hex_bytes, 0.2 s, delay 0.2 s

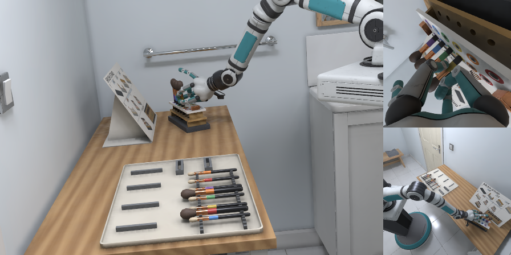R -76 449 2144, -78 37 50, -56 -4 -83, 17, tips 0 -7 146, -20 7 93, 11 19 151, -11 18 151, -110 -36 130. Base. Camera 571, -3 26 97, 100 10 0

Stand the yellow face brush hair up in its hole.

800800800800800800D5B8007E880080080080081D7F98007EB8087FF800800800800800800
